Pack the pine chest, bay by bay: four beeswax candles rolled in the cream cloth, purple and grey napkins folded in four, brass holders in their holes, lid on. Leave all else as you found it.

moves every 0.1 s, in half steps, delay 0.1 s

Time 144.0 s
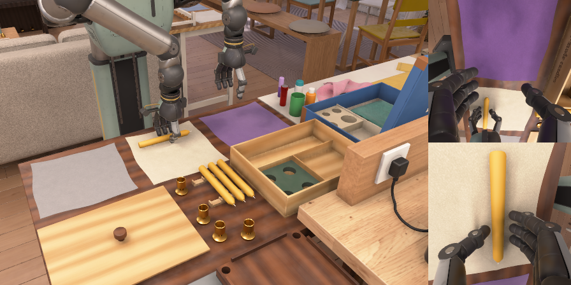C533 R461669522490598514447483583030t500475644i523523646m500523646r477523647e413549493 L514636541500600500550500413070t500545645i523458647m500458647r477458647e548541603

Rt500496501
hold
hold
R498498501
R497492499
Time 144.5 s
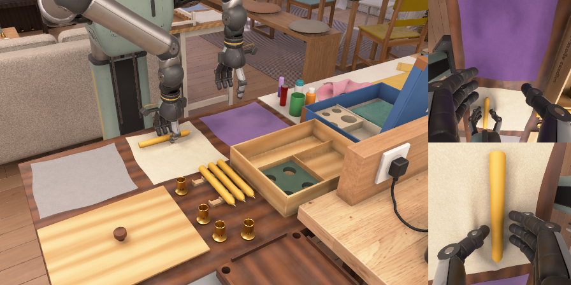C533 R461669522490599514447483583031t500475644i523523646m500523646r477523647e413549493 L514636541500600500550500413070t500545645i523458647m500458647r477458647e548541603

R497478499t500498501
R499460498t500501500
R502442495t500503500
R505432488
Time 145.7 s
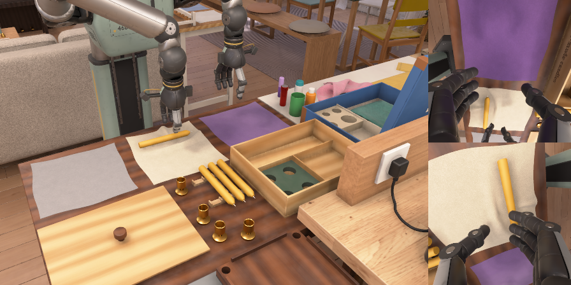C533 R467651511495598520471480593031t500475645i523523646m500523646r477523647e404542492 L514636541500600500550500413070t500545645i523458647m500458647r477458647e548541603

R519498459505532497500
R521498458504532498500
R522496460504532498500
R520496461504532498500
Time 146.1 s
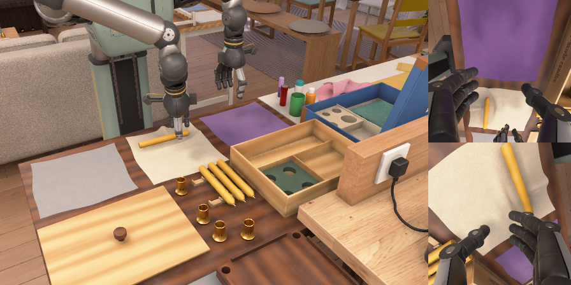C533 R473651500502597524497476597031t500475645i523523646m500523646r477523647e403546489 L514636541500600500550500413070t500545645i523458647m500458647r477458647e548541603

R521496458504534498500
R519496459504532498500
R520498461504532498500
R522496460504534498500
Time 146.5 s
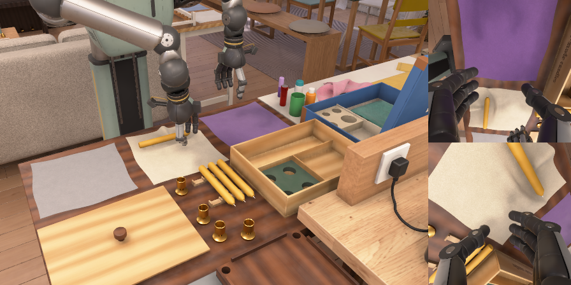C533 R478650491509596526520473594031t500475645i523523646m500523646r477523647e402550488 L514636541500600500550500413070t500545645i523458647m500458647r477458647e548541603

R522496460504532498500
R522496460503532496500e505514497
R521498462503532496500
R520498461504532498500
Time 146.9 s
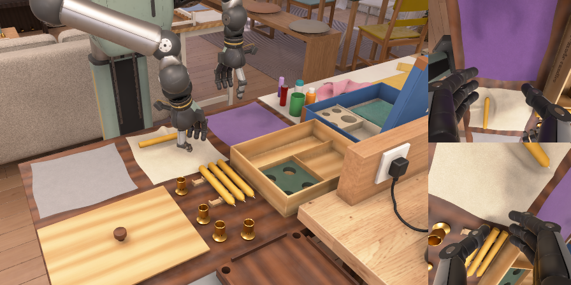C533 R483650482517595526543470585031t500475645i523523646m500523646r477523647e402554487 L514636541500600500550500413070t500545645i523458647m500458647r477458647e548541603

R519496459505534497500
R520496461504532498500
R520496461504532498500
R520498465504532498500
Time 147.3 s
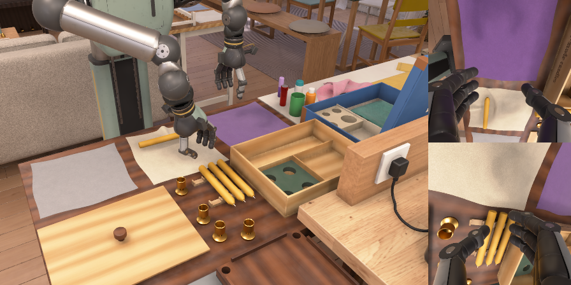C533 R488649473524594524562466571031t500475645i523523646m500523646r477523647e404558486 L514636541500600500550500413070t500545645i523458647m500458647r477458647e548541603

R516500469504532498500
R515500472503532496500
R516506469503528496500
R517514467502520499500
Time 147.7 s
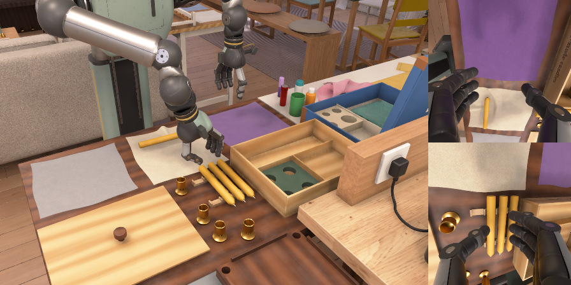C533 R493650465530593520577464553031t500475645i523523646m500523646r477523647e405562486 L514636541500600500550500413070t500545645i523458647m500458647r477458647e548541603

R516528469502510499500
R516538474
R510536484
R506528490
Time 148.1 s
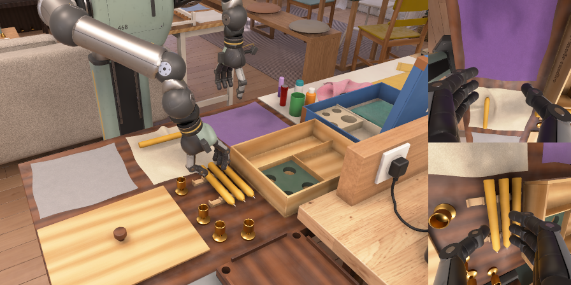C533 R496656458533593519581462545031t500475645i523523646m500523646r477523647e412568488 L514636541500600500550500413070t500545645i523458647m500458647r477458647e548541603

R501520493
R501512497
R498508501
hold
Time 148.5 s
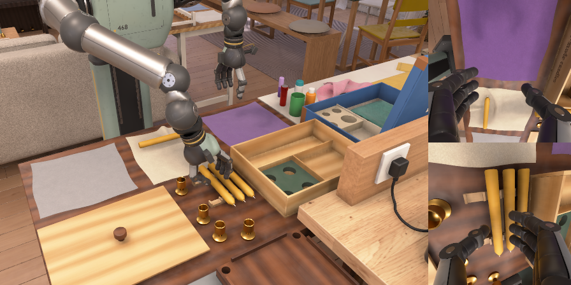C533 R498660456533593519581462545031t500475645i523523646m500523646r477523647e415572489 L514636541500600500550500413070t500545645i523458647m500458647r477458647e548541603

hold
R498498501
hold
hold
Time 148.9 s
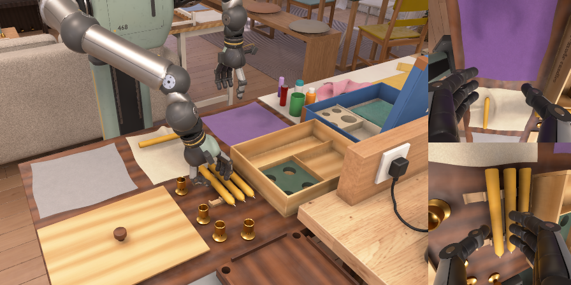C533 R498661456533593518581462545031t500475645i523523646m500523646r477523647e415572489 L514636541500600500550500413070t500545645i523458647m500458647r477458647e548541603

R496498502
hold
hold
R495496503
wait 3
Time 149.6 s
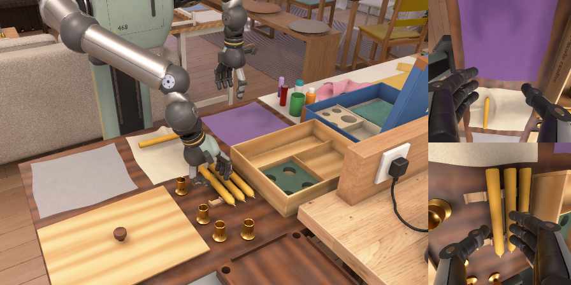C533 R498661456533593518581462545031t500475645i523523646m500523646r477523647e415572489 L514636541500600500550500413070t500545645i523458647m500458647r477458647e548541603

R497500504
R497502504498500501500
R496506502499500503500
R496510502497500504500
R497516504496500505500
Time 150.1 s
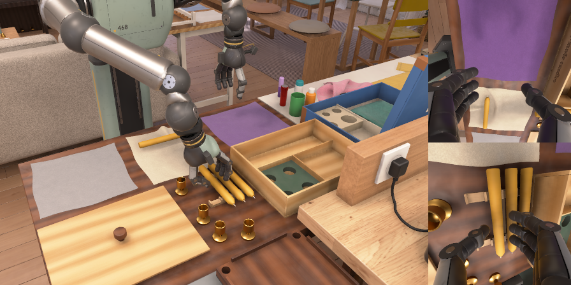C533 R497662456532593518581463545031t500475645i523523646m500523646r477523647e416572490 L514636541500600500550500413070t500545645i523458647m500458647r477458647e548541603

R497518504496500506500
R497516504498502505500
R496512502497502504500
R495508503
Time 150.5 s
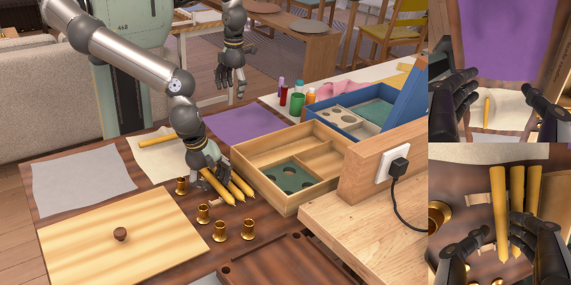C533 R497666456528595516583468545031t500475645i523523646m500523646r477523647e419574491 L514636541500600500550500413070t500545645i523458647m500458647r477458647e548541603

hold
hold
hold
Rt500503500i500499500m500499500r500498500
Rt500506500i500495500m500496500r500495500
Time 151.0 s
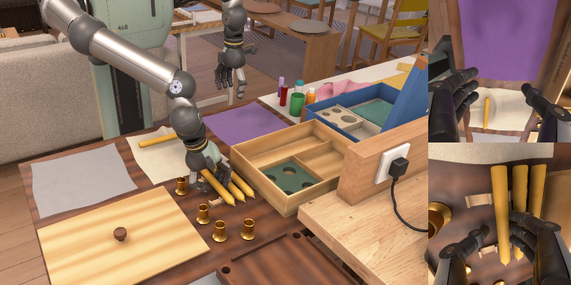C533 R497667456528595515583469546031t500475645i523523646m500523646r477523647e419575491 L514636541500600500550500413070t500545645i523458647m500458647r477458647e548541603

hold
Rt500506500i500495500m500496500r500501500
R496500502t500506500i500502500m500496500r500502500
Rt500506500m500496500
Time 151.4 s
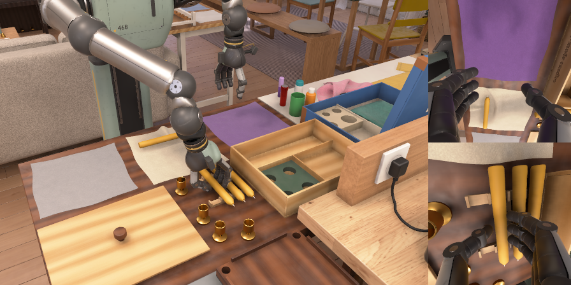C533 R497667456528595515583469546021t500481645i523519647m500520646r477521647e419575491 L514636541500600500550500413070t500545645i523458647m500458647r477458647e548541603

Rt500506500m500501500
Rt500506500i500501500m500501500
Rt500502499i500498500m500498500r500498500
Rt500504497i500496499m500494498r500496499
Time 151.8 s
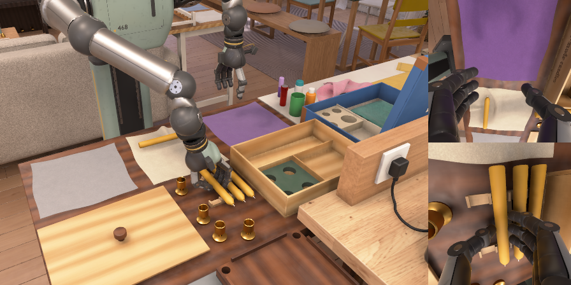C533 R497667456528595515583469546017t500486646i523522647m500521647r477522647e419575491 L514636541500600500550500413070t500545645i523458647m500458647r477458647e548541603

Rt500506497i500494499m500491498r500495499
Rt500507497
Ri500496499m500492498r500496499
Rt500508497
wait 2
R496496502
R496490502
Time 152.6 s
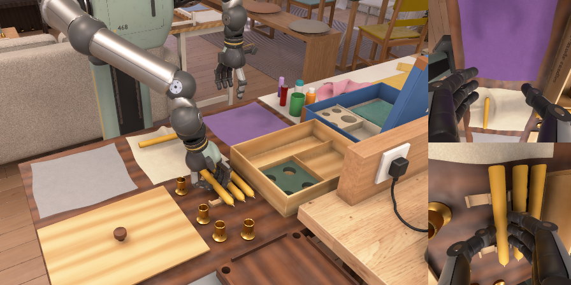C533 R497667456528595515583469546015t500486645i523520646m500519647r477520646e419575491 L514636541500600500550500413070t500545645i523458647m500458647r477458647e548541603

R497474504
R497456504
R496436506e496458502
R492428511501498502500e494448501
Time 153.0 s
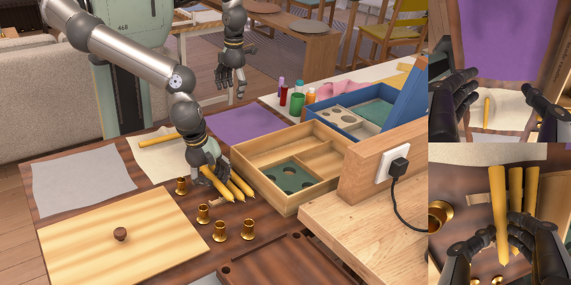C533 R497662456528595515583469546015t500486645i523519646m500519647r477520646e418572491 L514636541500600500550500413070t500545645i523458647m500458647r477458647e548541603

R486438521498490501500e487458500
R480460531498482501500
R481476525498476501500
R483488524498470501500
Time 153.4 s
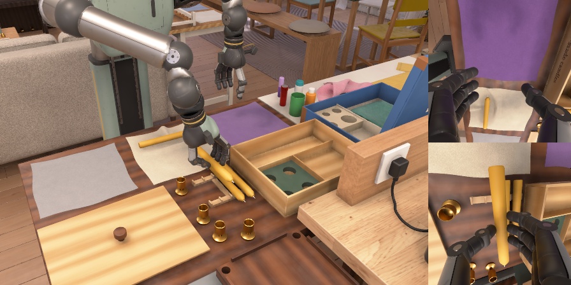C533 R496650459526595515581469550015t500486645i523519646m500519647r477520646e413561489 L514636541500600500550500413070t500545645i523458647m500458647r477458647e548541603

R481494530498466501500
R479496533498466501500
R475498535496466502500
R474498538496466502500
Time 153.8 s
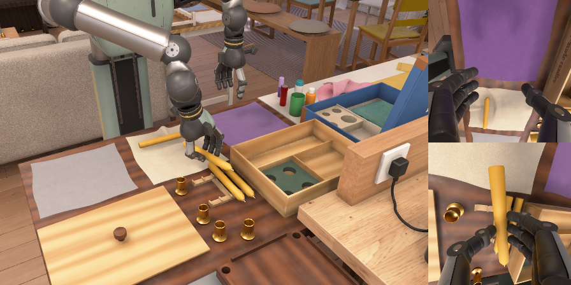C533 R491648466521596520566471570015t500486645i523519646m500519647r477520646e411558489 L514636541500600500550500413070t500545645i523458647m500458647r477458647e548541603

R476496537498468501500
R476498537498466501500
R476498537496466502500
R476498537496468502500
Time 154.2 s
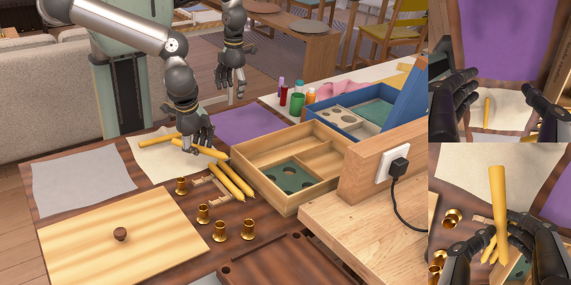C533 R487648473516596522548473583015t500486645i523519646m500519647r477520646e409553489 L514636541500600500550500413070t500545645i523458647m500458647r477458647e548541603

R474496538498466501500e499476507
R475496540498466501500
R477498539496466502500
R476498537496468502500
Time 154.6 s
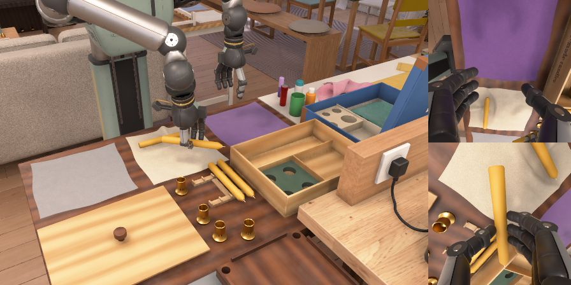C533 R481648482509597523523476594015t500486645i523519646m500519647r477520646e407548490 L514636541500600500550500413070t500545645i523458647m500458647r477458647e548541603

R476496537498468501500
R474498538498466501500
R474498538496466502500
R476498537496466502500
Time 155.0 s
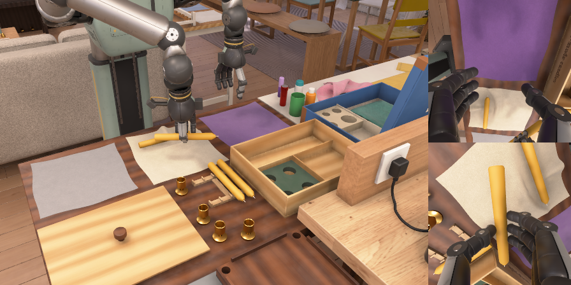C533 R476648490502598522498478598015t500486645i523519646m500519647r477520646e406544492 L514636541500600500550500413070t500545645i523458647m500458647r477458647e548541603

R478498536498466501500
R478498536498466501500e501498502
R481500532496468502500
R482502527496468502500
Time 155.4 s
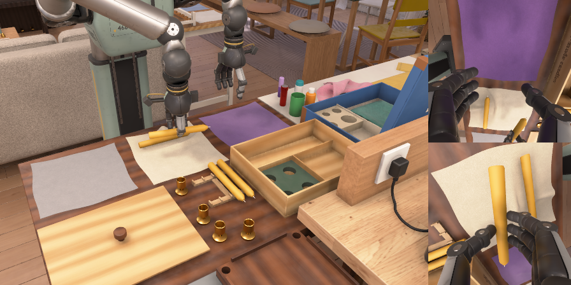C533 R472648497496598519473480594015t500486645i523519646m500519647r477520646e406541493 L514636541500600500550500413070t500545645i523458647m500458647r477458647e548541603

R485502523498468501500
R486508525498470501500
R480526535498480501500
R473542540
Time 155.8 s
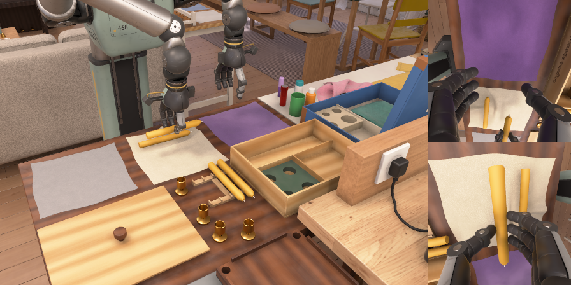C533 R468649503491598516452482586015t500486645i523519646m500519647r477520646e408539495 L514636541500600500550500413070t500545645i523458647m500458647r477458647e548541603

R477548534
R488544520
R492536511
R493528508
